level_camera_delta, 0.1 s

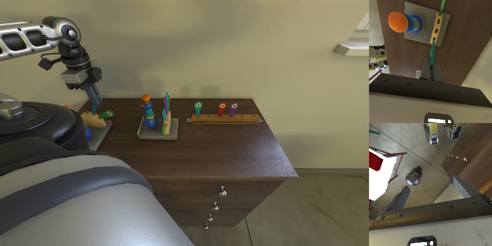R 308 94 -48, 0 100 0, -71 0 70, 110. L -310 292 422, 0 100 -1, 6 1 100, 4. Base. Head 45 44. Camera 446, 0 69 72, 100 0 0

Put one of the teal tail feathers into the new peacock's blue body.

L498505501500500500496 B500500500 E499500
